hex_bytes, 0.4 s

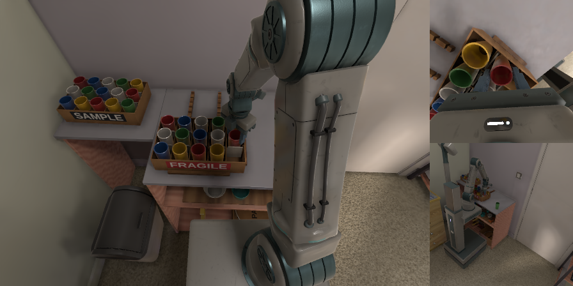R 74 591 456, 0 100 1, 68 0 -74, 49. Base. Head 0 54. Camera 685, 0 81 58, 100 0 0

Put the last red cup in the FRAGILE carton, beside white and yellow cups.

80380382D7F17EF800633800800800800800
